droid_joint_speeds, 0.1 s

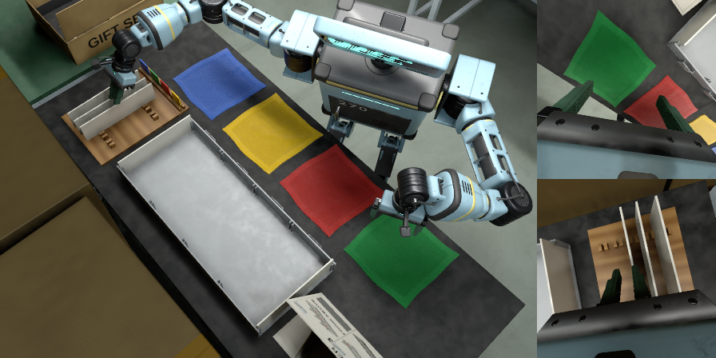R joints 103 109 -83 77 97 -58 -5, 315 -809 125, 42 -22 -88, -47 -89 0, 20. L joints 108 35 -61 107 91 -115 70, 469 170 208, 0 0 -100, 0 -100 0, 110. Torso joints 421. Base. Camera 1140 69 1479, -46 -18 -87, -36 93 0

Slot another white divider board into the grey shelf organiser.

[-0.01, -0.08, -0.19, -0.21, 0.14, 0.13, -0.20, 0.82, 0.00, 0.00, 0.00, 0.01, 0.00, 0.00, 0.01, 0.00, -0.001, 0.000, 0.000, 0.00]
